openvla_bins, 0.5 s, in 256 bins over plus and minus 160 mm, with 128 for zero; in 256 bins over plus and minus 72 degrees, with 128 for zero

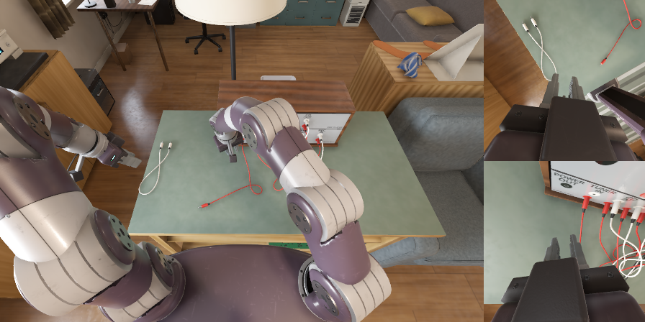R -39 -45 859, 8 32 94, 91 -41 7, 24. L -337 -4 668, 25 28 93, 76 54 -36, 24. Base. Head 0 55. Camera 787, 0 -56 -83

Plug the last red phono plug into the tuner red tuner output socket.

99 169 99 115 102 84 64 128 128 128 128 128 128 64 128 128 128 128 128
